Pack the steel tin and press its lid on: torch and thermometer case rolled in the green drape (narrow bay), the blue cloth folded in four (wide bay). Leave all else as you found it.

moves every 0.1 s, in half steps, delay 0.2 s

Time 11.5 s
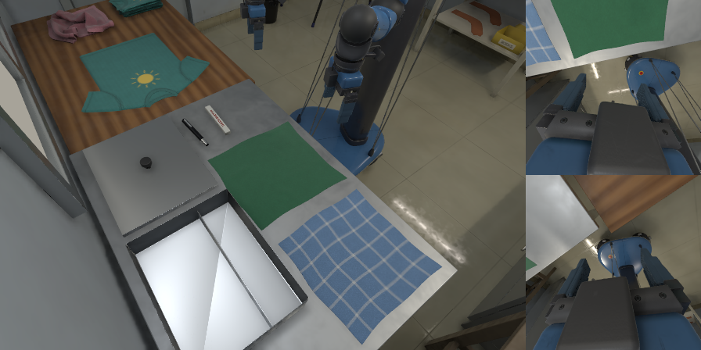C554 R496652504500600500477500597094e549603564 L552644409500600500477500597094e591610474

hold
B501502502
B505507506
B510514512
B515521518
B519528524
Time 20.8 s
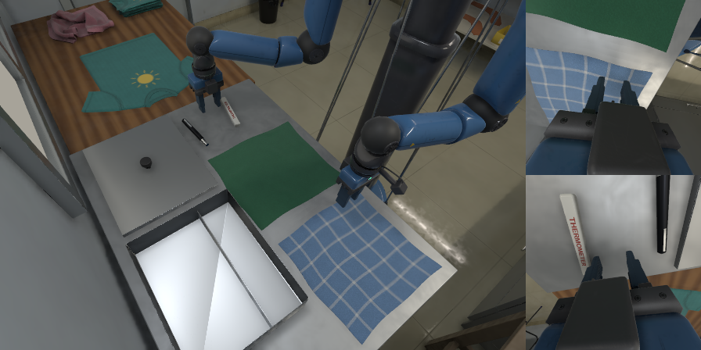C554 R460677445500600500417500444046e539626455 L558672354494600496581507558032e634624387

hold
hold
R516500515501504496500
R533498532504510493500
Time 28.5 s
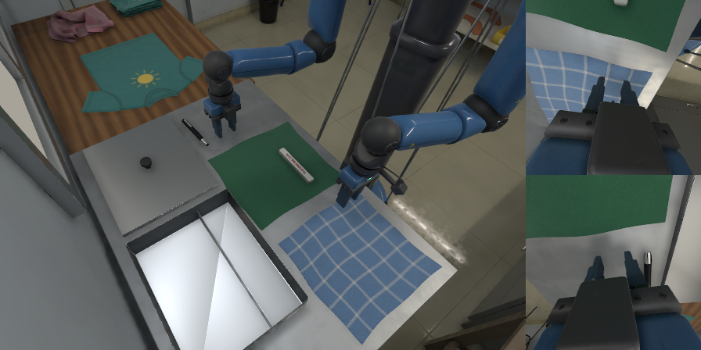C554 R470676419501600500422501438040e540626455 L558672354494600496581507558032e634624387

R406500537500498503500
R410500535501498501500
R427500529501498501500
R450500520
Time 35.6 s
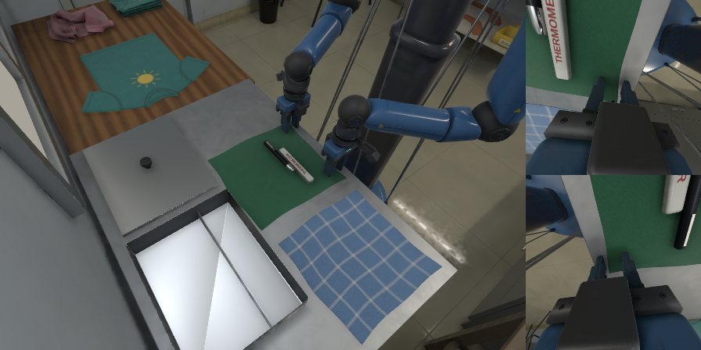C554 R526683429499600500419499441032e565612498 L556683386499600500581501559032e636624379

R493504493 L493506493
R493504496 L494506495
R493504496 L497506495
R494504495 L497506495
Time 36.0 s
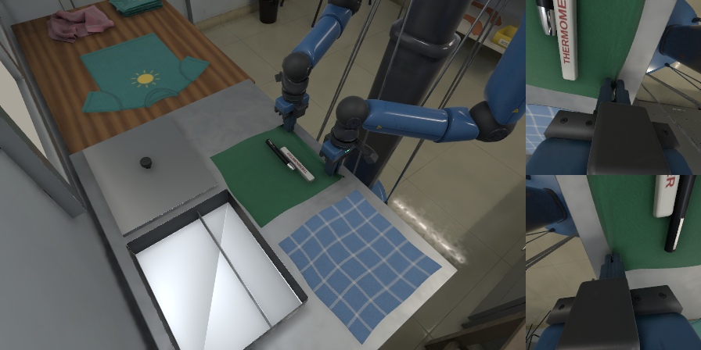C554 R525683428500600500419500441002e565613496 L554683385499600500581501559002e634625380

R496504496 L497506495
hold
hold
hold
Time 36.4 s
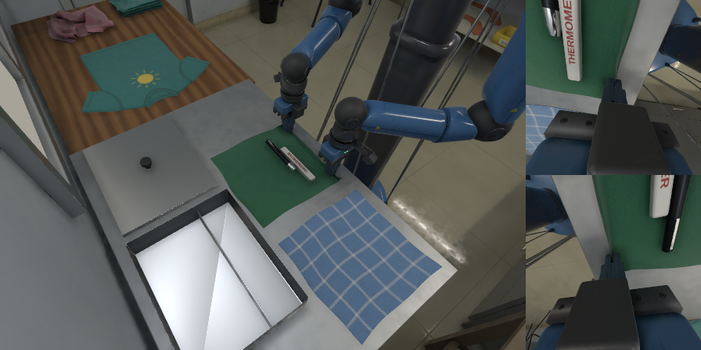C554 R524683427500600500419500441002e565614495 L554683384499600500581500559002e634625380

R491482495 L493482493
R482458487 L484460488
R467448477503500497500 L470450479501500496500
R454452467504500493500 L460452470504500493500
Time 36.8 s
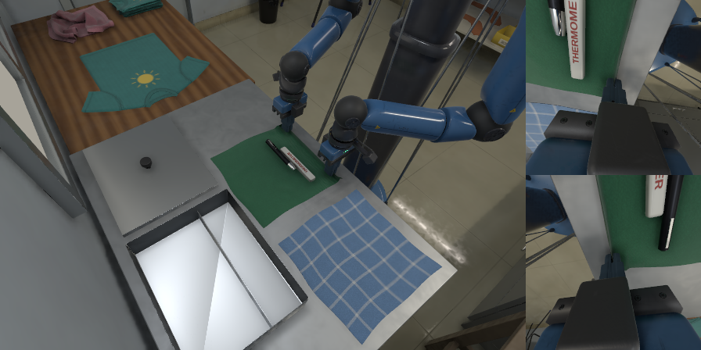C554 R522679426500600500419500441002e566614493 L552679383500600500581500559002e632625380

R444466461506500490500 L450464463505500491500
R439480457508500491500 L445480460506500490500
R442498457508500491500 L445498460506500490500
R447514461508500491500 L448514462505500491500
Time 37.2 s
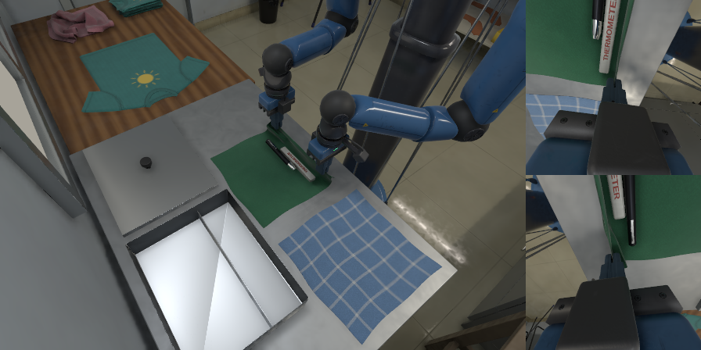C554 R511671418506600504419507441002e559622476 L542671375506600504581493558002e616626381

R457528470507500493500 L458528469504500493500
R469536478505500494500 L470536476505500494500
R481540486503500497500 L479538484504500496500
R487536491503500497500 L487536491
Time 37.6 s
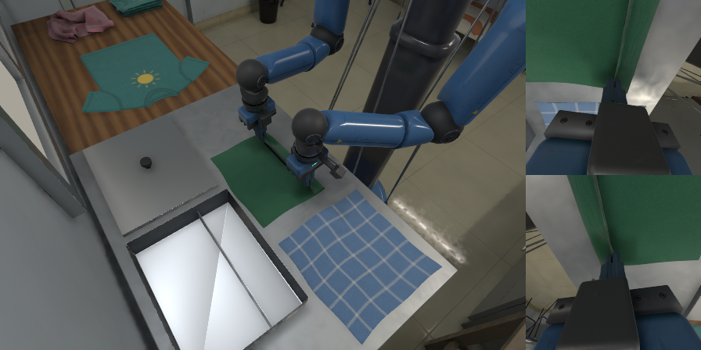C554 R501677411513599509420516442002e548625463 L532677368512599509580485558002e603624378

R494520495 L494522495500500500500
R499506499 L499506499
hold
hold
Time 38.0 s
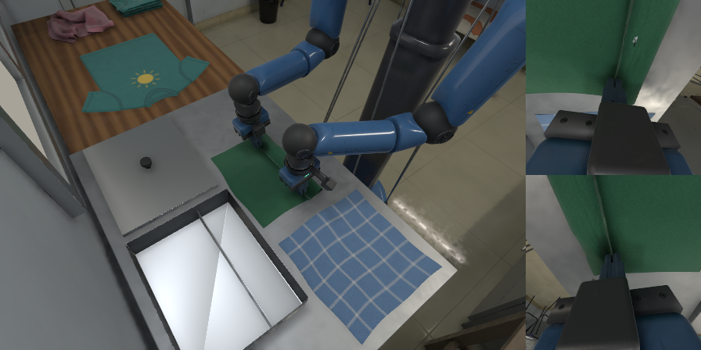C554 R499682409514598510420518442002e546626461 L530682367513599510580483558002e601624377

R487498491497500503530 L487498491499500501530
R469492478493500507500 L469492478495500506500
R450480463492500509500 L450480463492500509500
R435474453492500512500 L436472452492500512500
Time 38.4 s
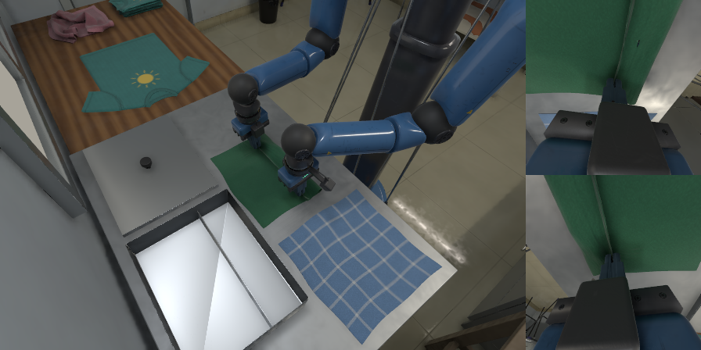C554 R496681407512599508420514442002e545626459 L527681365511599508580486558006e598623376

R426480445492500512500 L424478444492500512500
R423494445494500510500 L418494441492500509500
R427508449495500509500 L423506445493500507500
R439518457495500506500 L436516454495500509500
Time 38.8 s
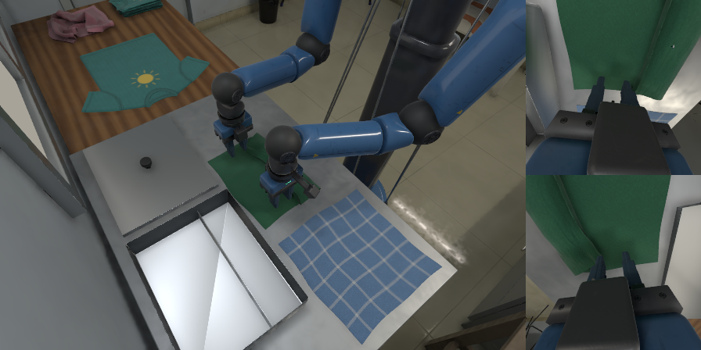C554 R481677396504600502419504441032e535626450 L511677353504600502581496559032e586619372

R466528475496500504500 L464528474
R491532492 L490534494
R503522500 L501522501
hold
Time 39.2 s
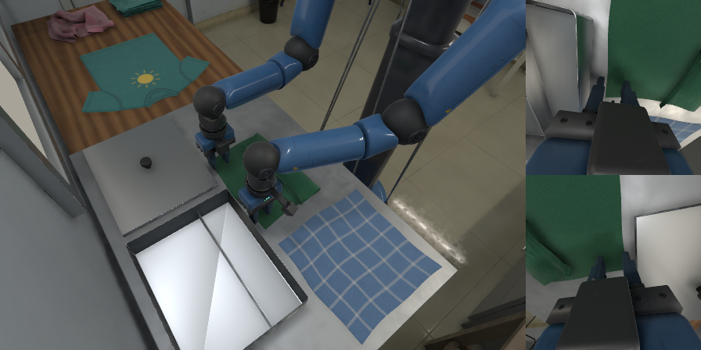C554 R472683390501600500419501441032e530625445 L502683346500600500581500559032e578615369

L501504501
hold
R500504500
R497494497 L500504500
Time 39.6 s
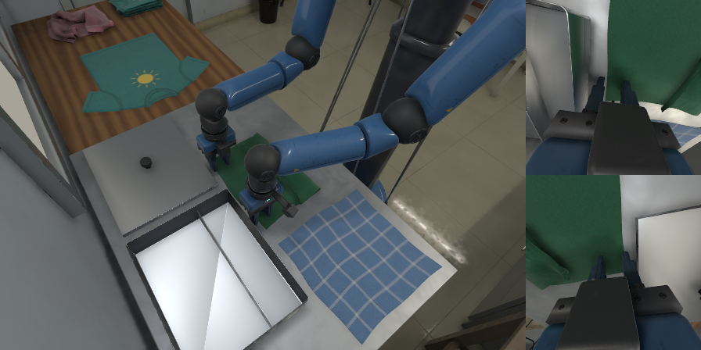C554 R472683390500600500419500441032e530624445 L502683347500600500581500559032e578615369

R491488495
R488498492
R493514493
R497512497
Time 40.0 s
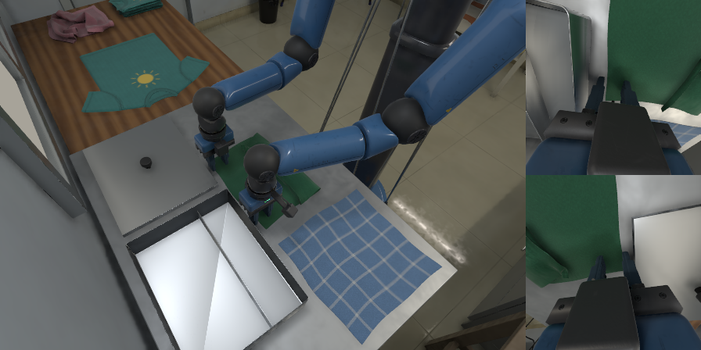C554 R471682389500600500419500441032e528624443 L502683347500600500581500559032e578615369

hold
hold
R503506503500500500468 L503504503500500500468
R506506505 L506504505
R509506505 L507504507
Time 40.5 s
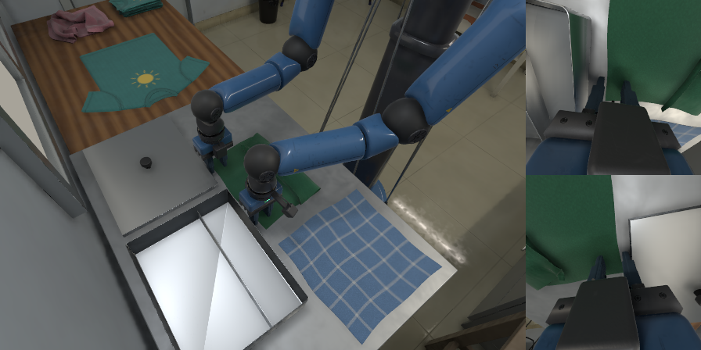C554 R470683388500600500419500441032e528624443 L502683347500600500581500559032e578616369

R510506506 L510504506
R509506508 L509504505
R507506507 L506504505
hold
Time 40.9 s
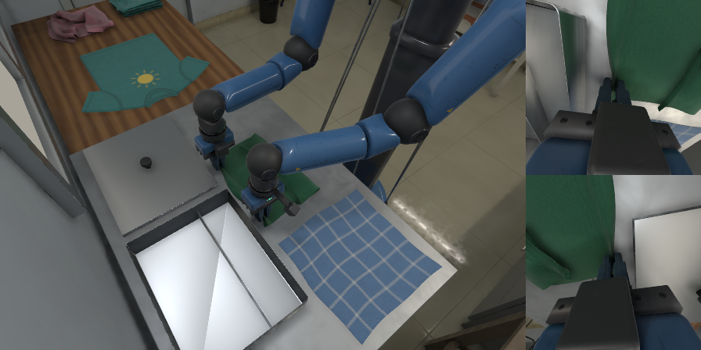C554 R472683389500600500419500441002e530624444 L504683348500600500581500559002e580617370

L503504503
hold
hold
R513482509500500500500 L513482509500500500500
R525458520499500501500 L525458517499500501500
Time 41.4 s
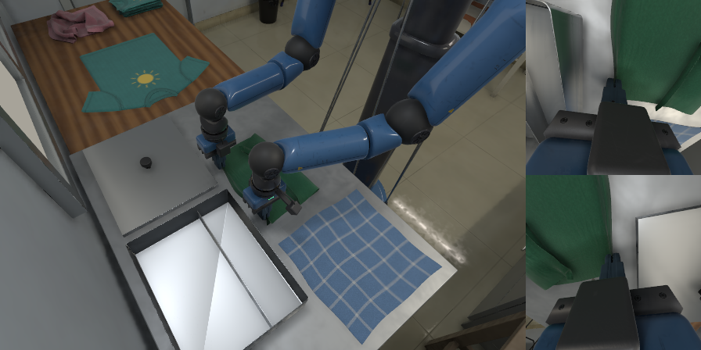C554 R472683390500600500419500441002e530625445 L504683348500600500581500559002e581617370

R539438529 L539438529
R553432539499500501500 L552430538499500501500
R565440547499500501500 L564438546
R573454551 L571454552499500501500
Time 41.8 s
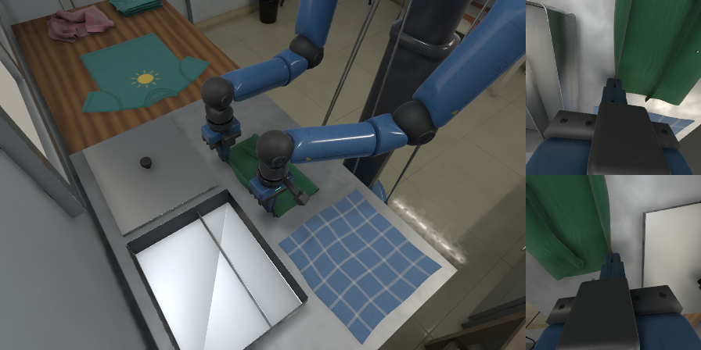C554 R478673394499600499419498441002e537626452 L511673353498600499581502559002e591621374

R577468555 L577470555499500499500
R580482557503500497500 L580484557501500496500
R582504559505500494500 L580504560507500493500
R579522559506500490500 L579522559508500491500
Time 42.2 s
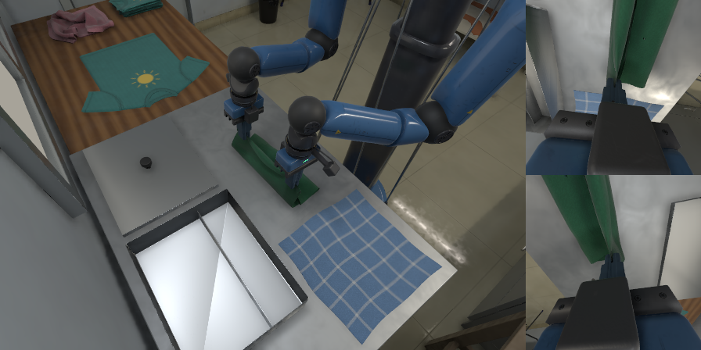C554 R495664406498600498419497441002e550625465 L526664364498600498581503559002e606625379

R574536555508500488500 L576536553508500488500
R568544550509500487500 L568544550509500487500
R556548539510500485500 L555550540510500485500
R543550530510500485500 L543552530510500485500
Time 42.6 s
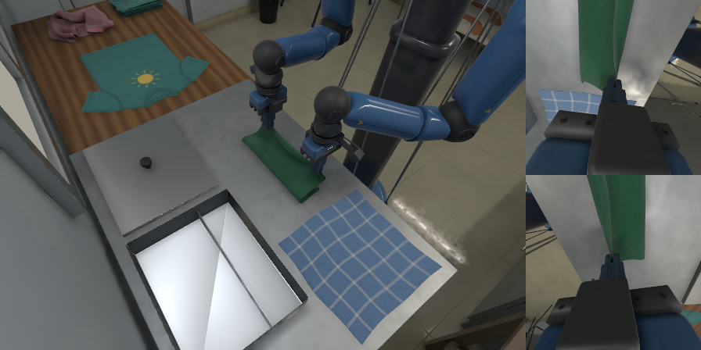C554 R512670418505600504419507441002e560621478 L543670377505600503581494559002e620626381

R533548523509500487500 L533548523511500488500
R524540518506500490500 L524538518509500490500
R513522509 L513522509
R504506504501500499500
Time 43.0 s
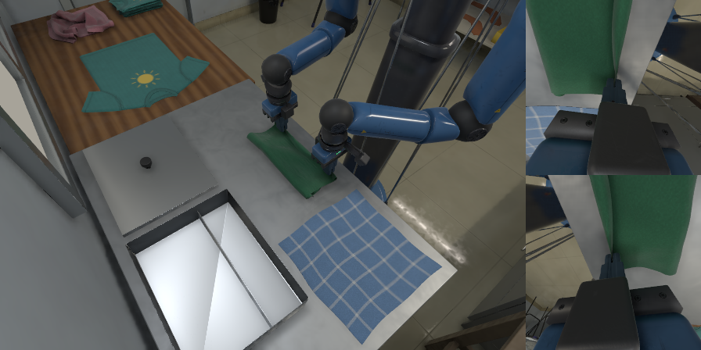C554 R521680425515598511421519442002e562620481 L552680383515598511580482558002e623626381

hold
hold
R499500499500500500540 L500500500501500499540
R499500499500500500540 L500500500501500499540
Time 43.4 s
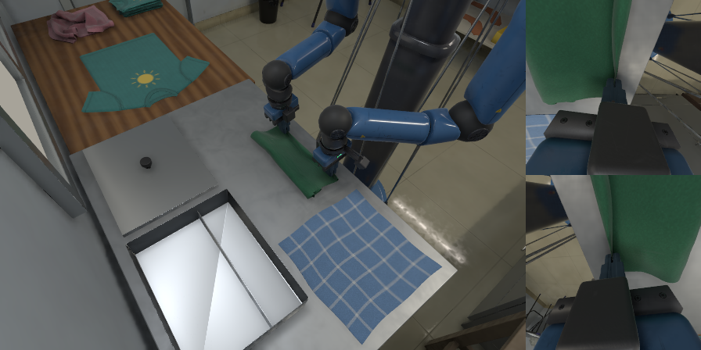C554 R522682426517598512421521442002e562620481 L553682384516598512579480557002e624626381

R500500500500500500540 L500498500500500500540
R500498500500500500540 L500498500500500500540
R500500500500500500540 L500500500500500500540
R500502500501500499534 L500500500500500500540
